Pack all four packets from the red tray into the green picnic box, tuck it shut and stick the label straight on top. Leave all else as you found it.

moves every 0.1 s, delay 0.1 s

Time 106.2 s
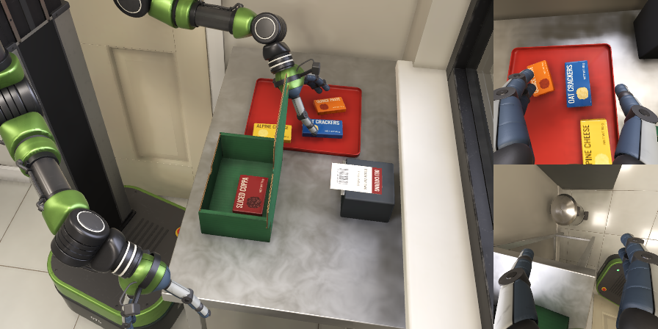C550 R457732352524594476403524497126t500425646i512574647m488574647e380673437 L542729487564577496477513404122t500570645i512431647m488431647e430673537

hold
hold
hold
hold
L500502500t500492500i500508500m500508500
L501504500t500488500i500511500m500512500
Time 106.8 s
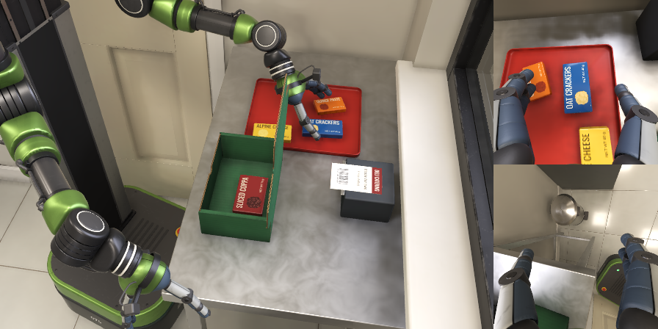C550 R457732352524594476403524497126t500425646i512574647m488574647e380673437 L543731487566575496477514404122t500570645i512431647m488431647e430673537

L503508500t500488500i500511500m500512500
L504511501500499500500t500489500i500510500m500511500
L505513501t500489500i500510500m500512500
L506514501t500496500i500510500m500505500
L505516500t500496500i500503500m500505500
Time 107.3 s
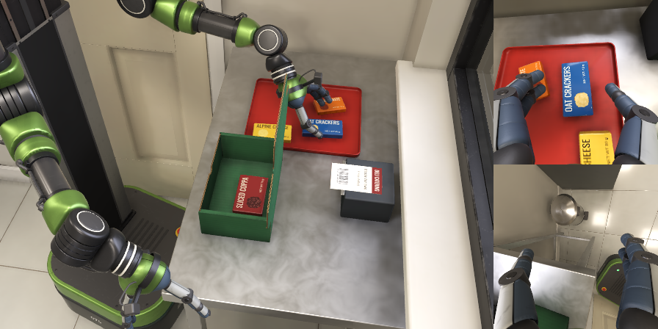C550 R457732352524594476403524497126t500425646i512574647m488574647e380673437 L544735487566575496478514403085t500551646i512448647m488450647e433673536

L503517500t500497500i500504500
L502516500i500501500
L500513501i500502500
L499509501t500497500i500502500m500503500
L499504501t500493500i500505500m500506500
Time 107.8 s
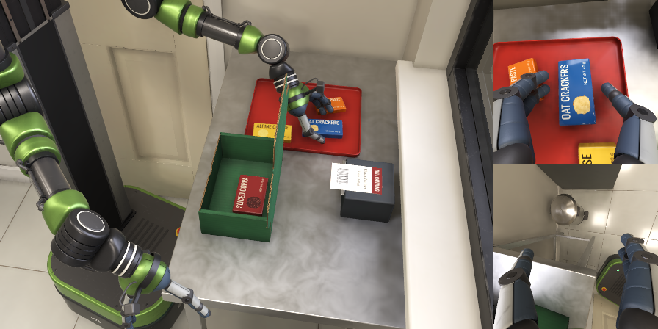C550 R457732352524594476403524497126t500425646i512574647m488574647e380673437 L546741487566575496478514403078t500548646i512452647m488453647e435673535

Lt500498500i500501500m500501500
Lt500502500m500498500
Lm500497500
Lt500504500
L499501501500500500500t500497500i500503500m500504500
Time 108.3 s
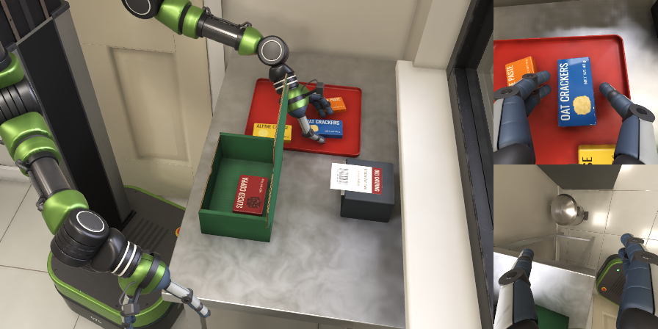C550 R457732352524594476403524497126t500425646i512574647m488574647e380673436 L546741487566575496478514403074t500546646i512454647m488454647e435673535

Lt500488500i500511500m500512500
hold
Lt500488500i500512500m500512500
Lt500498500i500502500m500502500
Lt500495499i500504499m500504499
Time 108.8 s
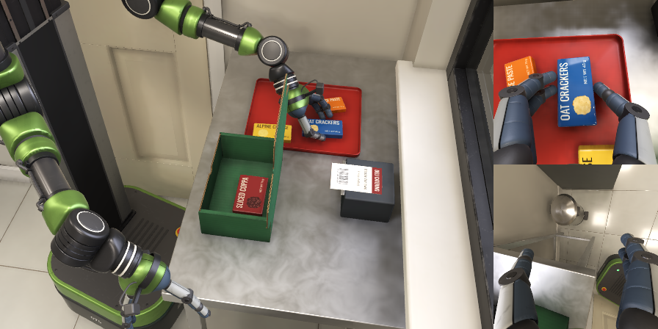C550 R457732352524594476403524497126t500425646i512574647m488574647e380673436 L546742487566575496478514403051t500534646i512466647m488466647e435673535

Lt500491498i500506499m500507499
Lt500489497i500508498m500509498
L499499500t500491498m500509498
L499495500t500490498i500505499m500513498
L498490501
